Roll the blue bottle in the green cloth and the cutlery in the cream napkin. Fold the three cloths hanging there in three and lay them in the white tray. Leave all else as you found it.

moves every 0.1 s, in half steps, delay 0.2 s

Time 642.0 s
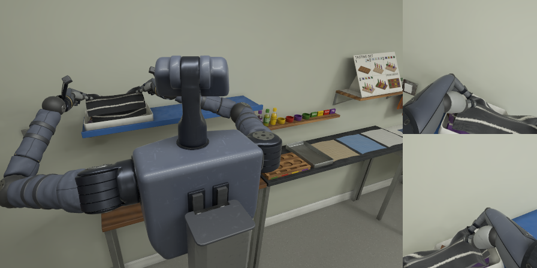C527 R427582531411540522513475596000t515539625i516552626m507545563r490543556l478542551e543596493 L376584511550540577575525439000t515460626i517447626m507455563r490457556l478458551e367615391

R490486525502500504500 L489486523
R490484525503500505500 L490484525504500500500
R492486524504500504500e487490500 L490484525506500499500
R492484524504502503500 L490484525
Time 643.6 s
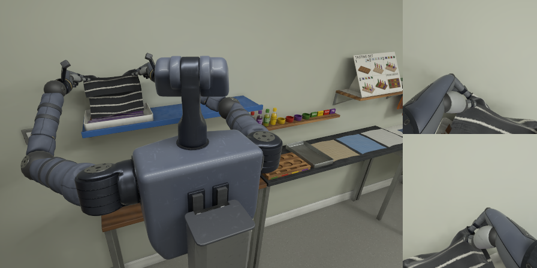C527 R419566552409531527517468593000t515539625i516552626m507545563r490543556l478542551e530590491 L368568532548530582576531443000t515460626i517447626m507455563r490457556l478458551e375607412

R494480519504500504500 L492476520506498499500
R494478519504500504500 L492476520507500501500
R494476519504500504500e481482494 L494478519505500502500
R494478519504502503500e485478492 L493478517504498500500
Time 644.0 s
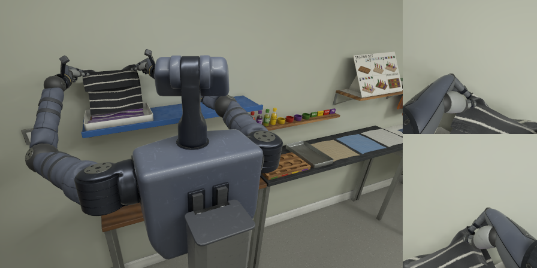C527 R418561556408527528518466592000t515539625i516552626m507545563r490543556l478542551e526587490 L366563536548527583577533445000t515460626i517447626m507455563r490457556l478458551e377602416

R493478517504502503500e478484491 L493476517506498499500
R495476516504500504500e479484493 L493474517506500499500
R493478517e477484489 L493476517504500500500i502512496
R494476519 L493474517
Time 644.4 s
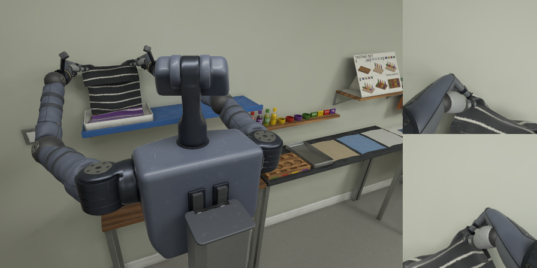C527 R416556560407524529519464591000t515539625i516552626m507545563r490543556l478542551e521583488 L365558540548524585577536447000t515460626i517447626m507455563r490457556l478458551e380598421

R495476518501502502500 L493476517
R495478516 L495474516
R495482512 L495480512
R498486505 L496486506
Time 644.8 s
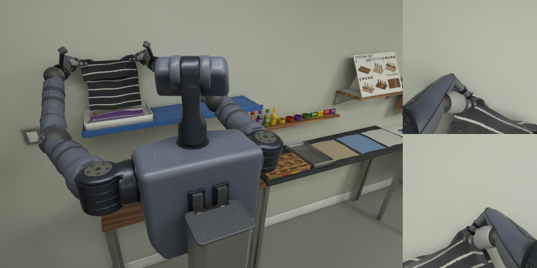C527 R415551564407522530520463591000t515539625i516552626m507545563r490543556l478542551e516579486 L363552544548522585576537447000t515460626i517447626m507455563r490457556l478458551e384592426

R499492503500500500500
hold
hold
R502500499 L500500500
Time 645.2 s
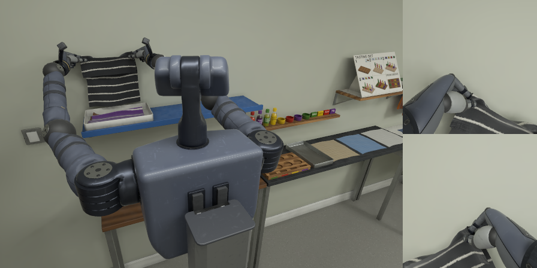C527 R414548566407522530520463591000t515539625i516552626m507545563r490543556l478542551e512576483 L363549546548522585576537447000t515460626i517447626m507455563r490457556l478458551e387587428

hold
hold
hold
hold
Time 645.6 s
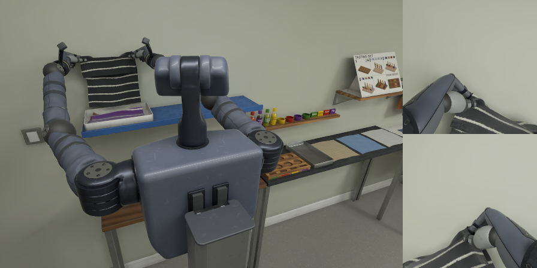C527 R414548566407522530520463591000t515539625i516552626m507545563r490543556l478542551e512576483 L362549546548522585577537447000t515460626i517447626m507455563r490457556l478458551e387587428

hold
hold
hold
hold
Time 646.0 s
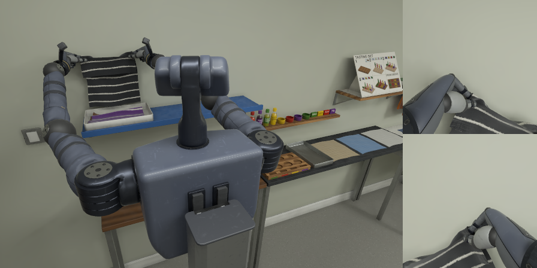C527 R414548566407522530520463591000t515539625i516552626m507545563r490543556l478542551e512576483 L362549546548522585577537447000t515460626i517447626m507455563r490457556l478458551e387587428

hold
hold
hold
hold
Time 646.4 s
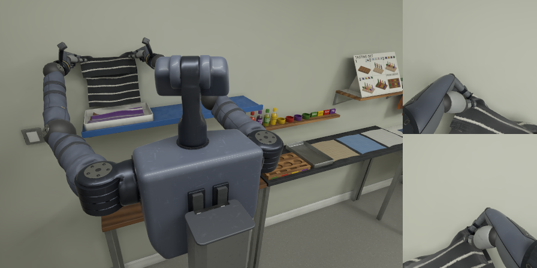C527 R414548566407522530520463591000t515539625i516552626m507545563r490543556l478542551e512576483 L362549546548522585577537447000t515460626i517447626m507455563r490457556l478458551e387587428

hold
hold
hold
hold
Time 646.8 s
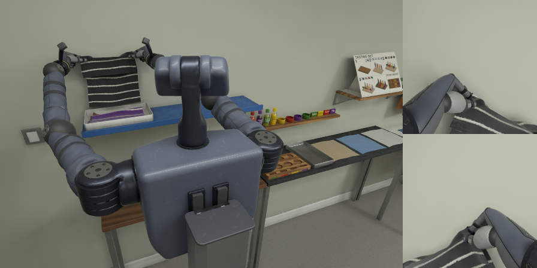C527 R414548566407522530520463591000t515539625i516552626m507545563r490543556l478542551e512576483 L362549546548522585577537447000t515460626i517447626m507455563r490457556l478458551e387587428

hold
hold
hold
hold
